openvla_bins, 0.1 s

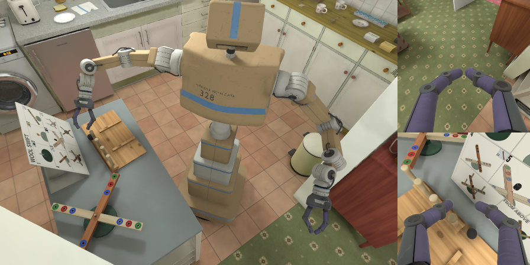R -596 -31 1185, -11 99 6, -99 -11 7, 36, tips 0 -26 146, 0 26 147. L 465 394 928, -16 99 2, -98 -16 11, 3, tips 0 10 146, 0 -9 147. Base. Camera 1100, 1 -60 -80

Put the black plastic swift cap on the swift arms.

124 124 143 128 129 130 72 128 128 128 128 128 128 128 128 128 128 128 128 8 128 128 128 128 128 128 128 128 128
